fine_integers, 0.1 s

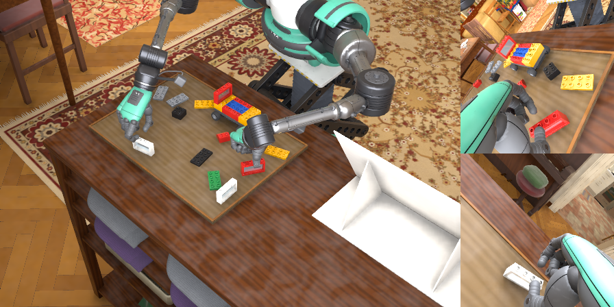R 708 107 885, 1 0 -100, 92 39 1, 12, tips 18 28 106, 18 66 107, 6 44 74, -10 40 66, -21 39 60. L 507 353 881, 1 -1 -100, 35 94 0, 11, tips 17 -28 107, 17 -66 108, 6 -43 74, -10 -40 66, -22 -39 60. Base. Camera 1163 1217 1969, -40 -59 -70, -82 57 -1
70760,10675,88455,17247,26139,57,1163,1757,2810,10636,1763,6577,10725,646,4370,7425,-987,4012,6592,-2145,3906,5983,50743,35328,88117,5579,30821,-76,1122,1728,-2828,10656,1738,-6562,10787,636,-4338,7417,-986,-4007,6593,-2158,-3904,5958,0,0,0

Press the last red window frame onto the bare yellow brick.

70749,10685,88435,17249,26137,61,1158,1739,2785,10640,1754,6590,10730,641,4378,7366,-961,4015,6508,-2081,3929,5944,50717,35259,87000,5582,30824,-76,1145,1740,-2837,10679,1719,-6573,10790,627,-4339,7374,-1067,-4010,6605,-2111,-3905,5896,7,2,0
